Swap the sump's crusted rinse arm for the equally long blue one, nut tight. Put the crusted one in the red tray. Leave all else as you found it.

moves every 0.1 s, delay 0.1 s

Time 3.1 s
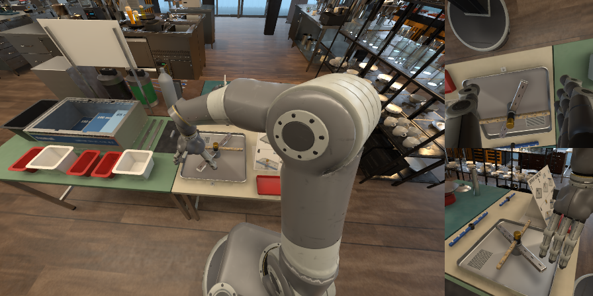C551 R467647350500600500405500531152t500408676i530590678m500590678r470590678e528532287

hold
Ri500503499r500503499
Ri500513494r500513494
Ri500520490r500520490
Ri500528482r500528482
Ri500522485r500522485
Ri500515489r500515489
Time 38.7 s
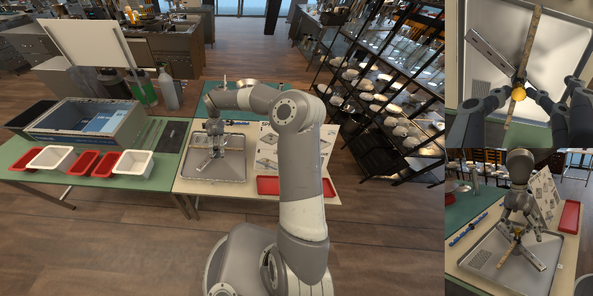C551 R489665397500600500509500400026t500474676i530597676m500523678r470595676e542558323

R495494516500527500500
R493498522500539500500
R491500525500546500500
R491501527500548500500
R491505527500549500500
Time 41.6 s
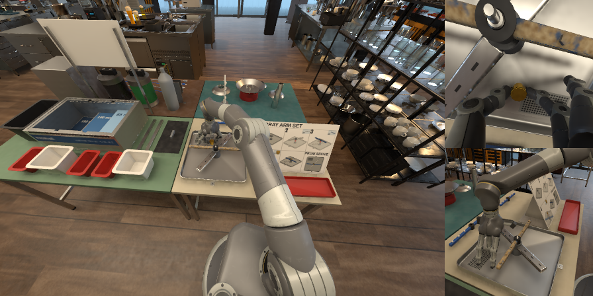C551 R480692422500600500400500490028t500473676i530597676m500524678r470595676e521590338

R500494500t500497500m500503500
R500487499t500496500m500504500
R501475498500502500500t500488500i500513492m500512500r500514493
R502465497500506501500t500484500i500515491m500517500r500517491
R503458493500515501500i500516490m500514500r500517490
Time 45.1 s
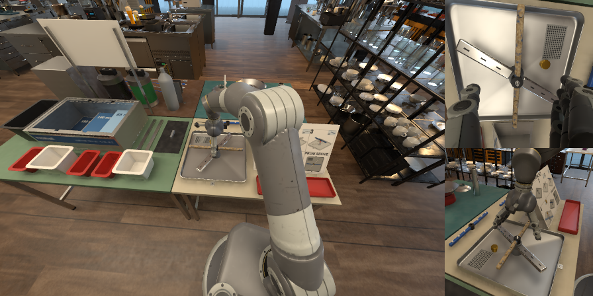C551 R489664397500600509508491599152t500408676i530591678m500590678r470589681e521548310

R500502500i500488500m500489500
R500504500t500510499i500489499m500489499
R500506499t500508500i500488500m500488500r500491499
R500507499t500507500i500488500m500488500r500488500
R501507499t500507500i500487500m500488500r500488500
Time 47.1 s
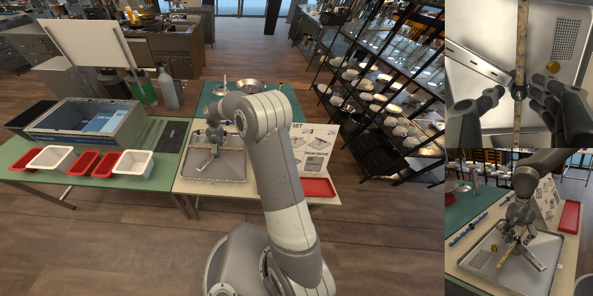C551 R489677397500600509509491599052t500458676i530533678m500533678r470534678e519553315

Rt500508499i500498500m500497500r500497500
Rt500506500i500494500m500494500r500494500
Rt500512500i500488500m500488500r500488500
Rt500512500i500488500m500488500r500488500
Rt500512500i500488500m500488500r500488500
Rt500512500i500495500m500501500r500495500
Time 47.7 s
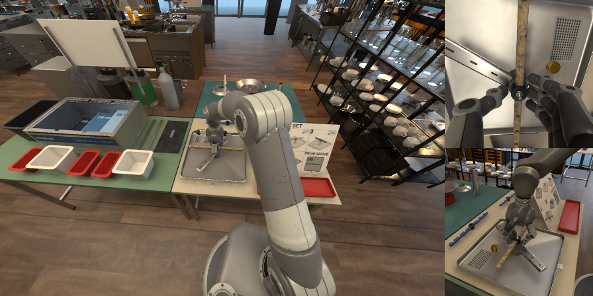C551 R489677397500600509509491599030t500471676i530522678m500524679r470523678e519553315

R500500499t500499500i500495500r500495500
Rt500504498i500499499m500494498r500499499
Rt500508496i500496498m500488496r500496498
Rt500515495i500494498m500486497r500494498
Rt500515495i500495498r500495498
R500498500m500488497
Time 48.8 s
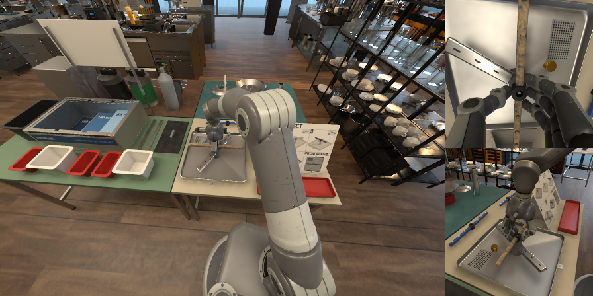C551 R489669397500600509509491599026t500474676i530517677m500524679r470517677e521549311

R505474489
R510484481
R516493474
R526499468
R535501466
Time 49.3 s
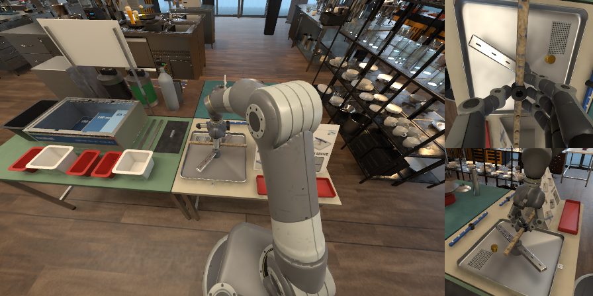C551 R495660387500600509509491599026t500474676i530517677m500524679r470517677e526539300

R541503468
R544505473
R547507477
R548508479
R548509481
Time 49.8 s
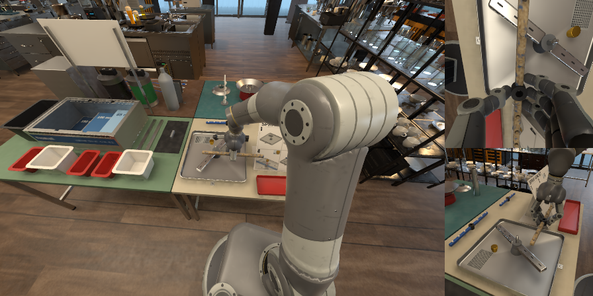C551 R516663372500600509509491599026t500474676i530517677m500524679r470517677e535533290

R548510483
R549510484
R549510483
R548510483500499499500
R548510483
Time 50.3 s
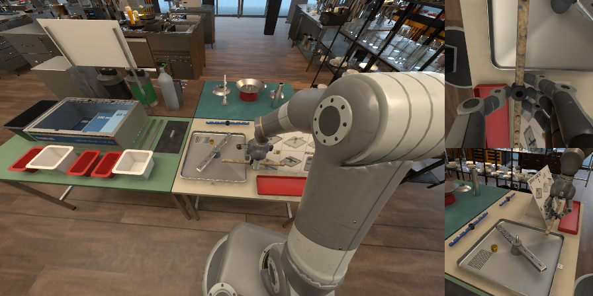C551 R546669361500600509509491599026t500474676i530517677m500524679r470517677e545530285

R548510482
R548510481
R548510481499499500500
R548510481
R548510481500499499500
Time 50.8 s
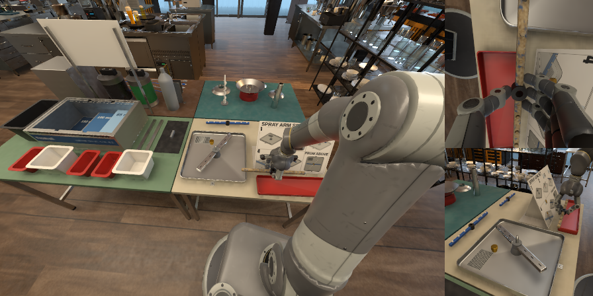C551 R573675350500600508507492599026t500474676i530517677m500524679r470517677e555530284

R546510480
R542510481
R536508484500499500500
R524505489
R513502493
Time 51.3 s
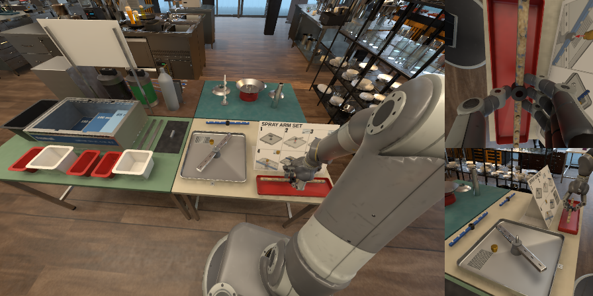C551 R594680341500600509505491599026t500474676i530517677m500524679r470517677e563532284

R506501497
hold
hold
hold
hold
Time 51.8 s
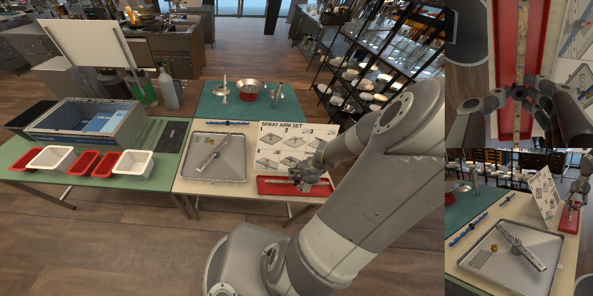C551 R598681339500600509505491599026t500474676i530517677m500524679r470517677e565532284

R501506501
R502514502
R502520502
R501523501
R500518500
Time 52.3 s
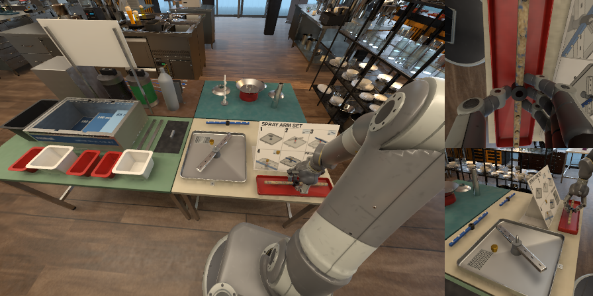C551 R599688340500600508505492600026t500474676i530517677m500524679r470517677e570536291

R500511500
hold
hold
Ri500496499m500486495r500497499
hold
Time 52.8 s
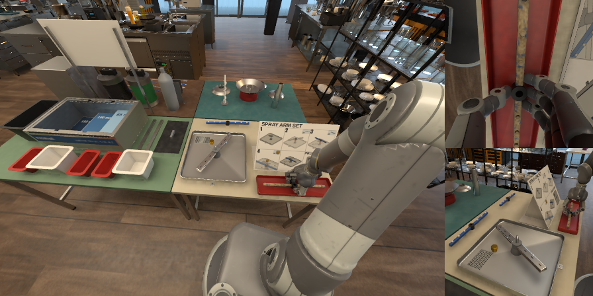C551 R599692340500600509505491599026t500474676i530517677m500524679r470517677e571538292

Rt500510497i500497500m500490497
R500501500t500504499i500499500m500497499r500499500
Rt500499500i500501500m500501500r500501500
R500500500t500498500i500502499m500502500r500502500
R500499500t500497500i500504500m500503500r500504500
R500493500t500496500i500505500m500504500r500505500
R499486500t500487500i500516501m500511500r500516501
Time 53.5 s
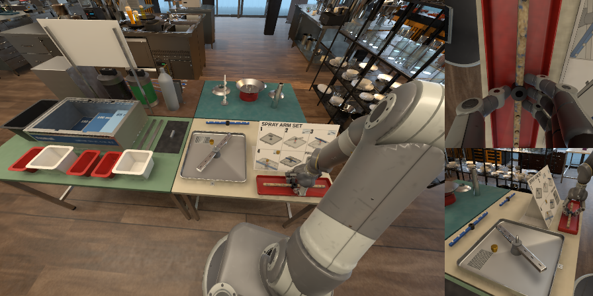C551 R599691340500600509505491599032t500471676i530519677m500527679r470520677e570537292

R498475500t500480500i500522501m500518500r500522501
R496467500t500480500i500523500m500519499r500524500
R484468502t500487500i500517500m500513499
R471475505
R460482508
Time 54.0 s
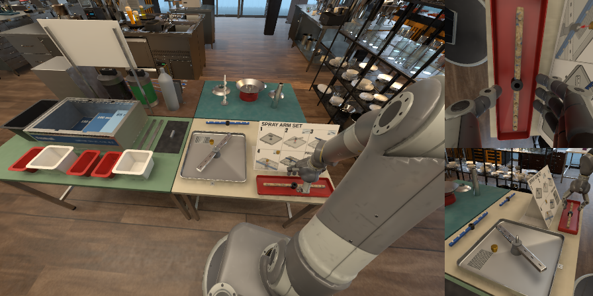C551 R593677341500600509505491599072t500451676i530545678m500547678r470546678e560530281

R453486510
R450487510
R451487512
R452488514
R451488516
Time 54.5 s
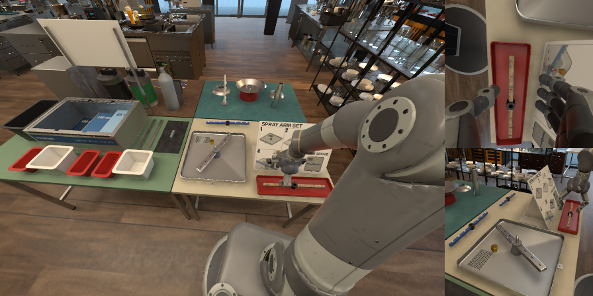C551 R567669347501600509505491599075t500450676i530548678m500548678r470548678e550527276

R452489518
R453490520500499500500
R454490524
R455491527500499501500
R459493530
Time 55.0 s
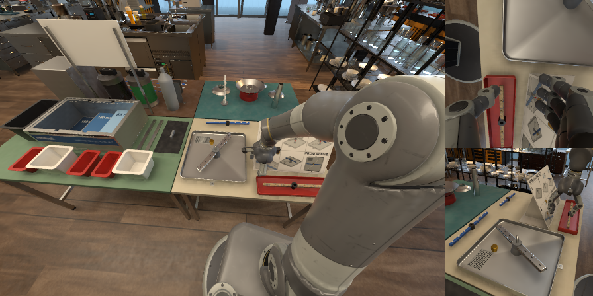C551 R541662359501600509504491600075t500450676i530548678m500548678r470548678e544528280

R462495535
R467497540
R473500544
R478502547501499501500
R481503548
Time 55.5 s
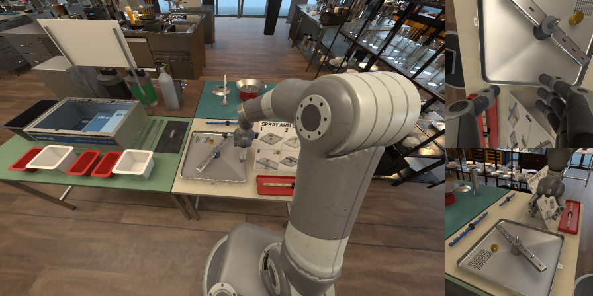C551 R522661380501600508504492600075t500450676i530548678m500548678r470548678e538536298

R481504548501499500500
R481505549
R480506549
R480506548
R479507547
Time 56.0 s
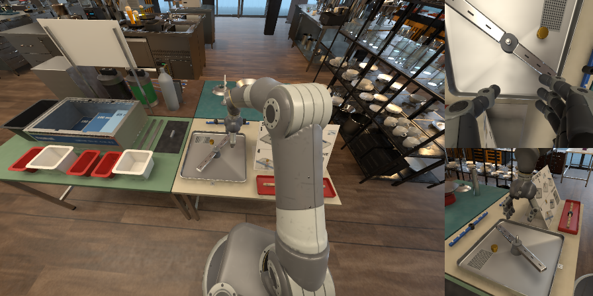C551 R512663405501600508503492600075t500450676i530548678m500548678r470548678e533549314

R478507546
R479507543
R482507538
R487505527
R492503516
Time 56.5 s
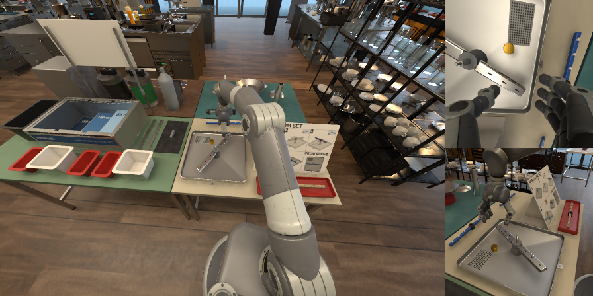C551 R500667431501600508503492600075t500450676i530548678m500548678r470548678e525577333

R496501507
hold
hold
hold
hold
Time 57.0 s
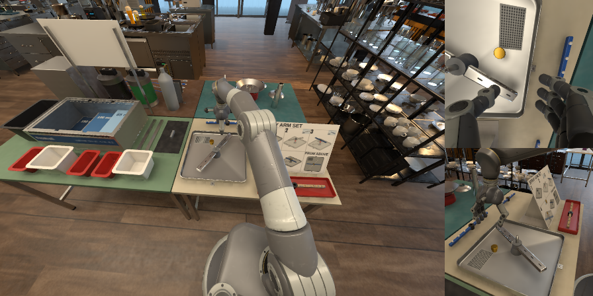C551 R498668434500600509503491600075t500450676i530548678m500548678r470548678e524579334

B501500500
B508500500
B522500500
B536500500
B547500499
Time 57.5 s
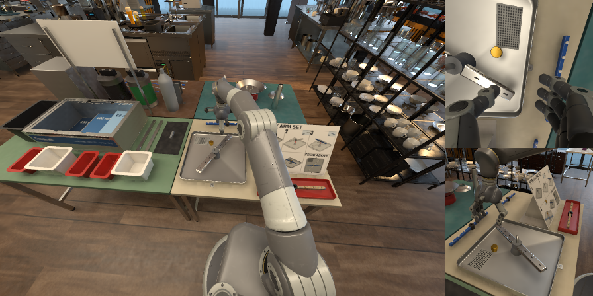C551 R498668434500600509503491600075t500450676i530548678m500548678r470548678e525578337

B553500499
B554500500
B550500500
B542500500
B530500500
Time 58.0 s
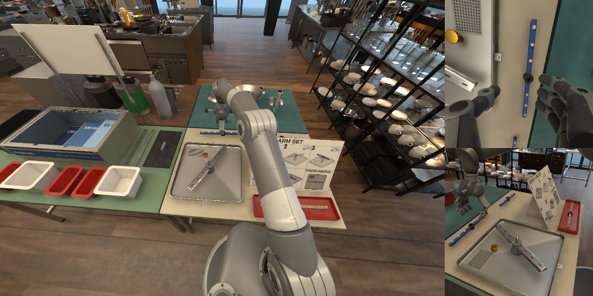C551 R498668434500600509503491600075t500450676i530548678m500548678r470548678e524579334

B515500500
hold
hold
hold
hold
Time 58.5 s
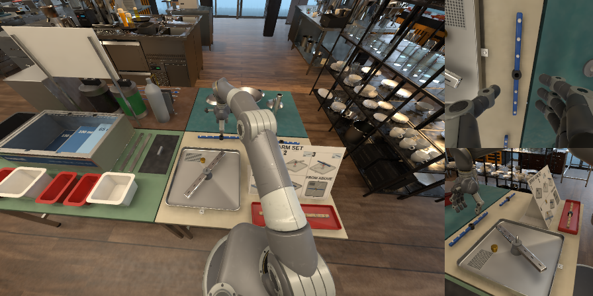C551 R498668434500600509503491600075t500450676i530548678m500548678r470548678e524579335

R499507500t500506500i500494500m500494500r500494500
R498516499t500512500i500488500m500488500r500488500
R497527499t500512500i500488500m500488500r500488500
R497534499500501500500t500501500i500499500m500499500r500499500
R498538499t500505499i500497500m500497500r500498500
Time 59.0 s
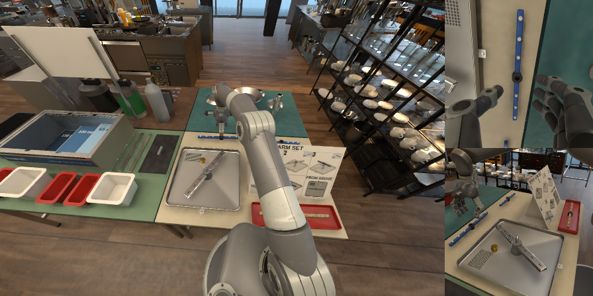C551 R498675434501600509503491600058t500458676i530539678m500539678r470539678e523581335

R500537500t500504500i500496500m500496500r500497500
R500529500t500506499i500496500m500497500r500497500
R500518500t500510498i500495499m500495499r500495499
R500508500t500502500i500499500m500499500r500499500
R500503499t500506499i500496499m500496499r500496500
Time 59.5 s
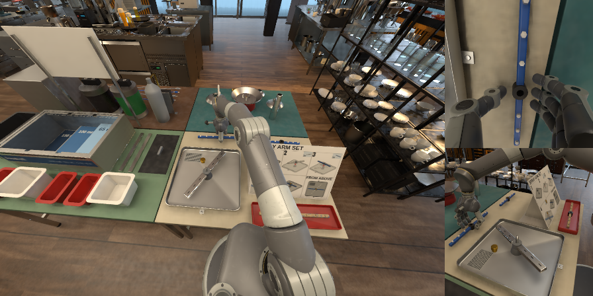C551 R497693433501600509503491600046t500466675i530534678m500535678r470535677e522589338

Rt500498501i500500501m500499500r500499501
R500500500i500500501
Ri500501500
hold
Rt500503501i500494500m500497501r500495500
Rt500511500i500488500m500489500r500488500
Rt500512500i500488500m500489500r500487500
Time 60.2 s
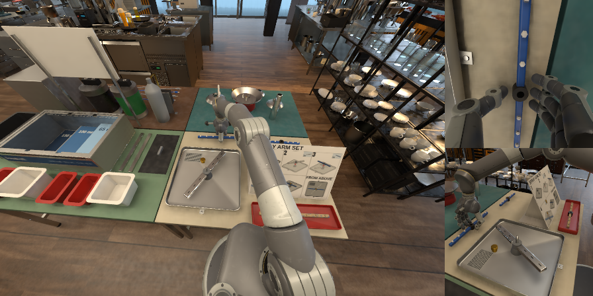C551 R497693433501600509503491600044t500466676i530533678m500533678r470533678e522589338

Rt500512500i500487500m500488500r500487500
Rt500501500i500499500m500499500r500499500
Rt500505498i500499499m500497499r500500499
Rt500510495i500499498m500494497r500499498
Rt500513495i500496498m500492497r500496498
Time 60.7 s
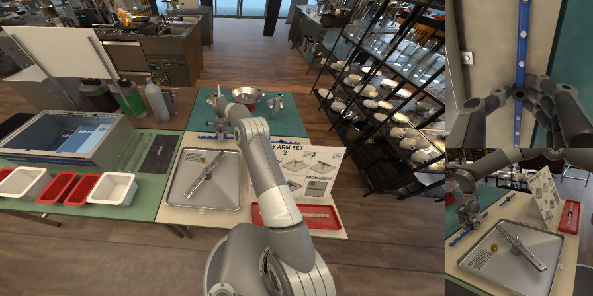C551 R497693433501600509503491600028t500474676i530521678m500526679r470521678e522589338

R500499500m500491497
R500494500t500512496i500494499m500488497r500495499
R500487498
R498481491
R496478483
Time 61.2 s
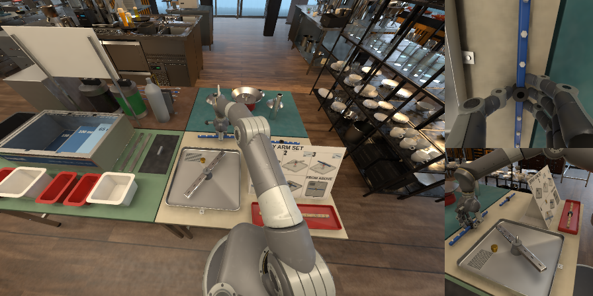C551 R497691433501600509503491600027t500476675i530519677m500526678r470520677e523587338

R492480472
R489482463500501500500
R488482457
R487480454499501500500
R486480453
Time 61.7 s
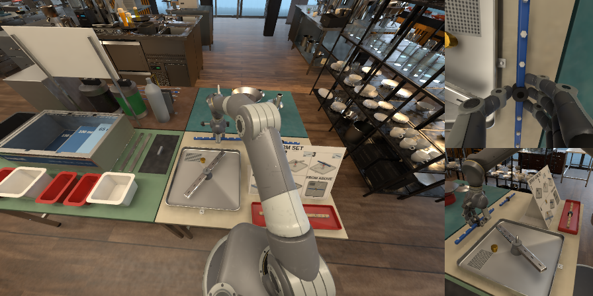C551 R492680416500600510504490599027t500476675i530518677m500526678r470519677e522566327

R486480453499501500500
R486480453499502500500
R486480454
R486480453
R485481453499501500500
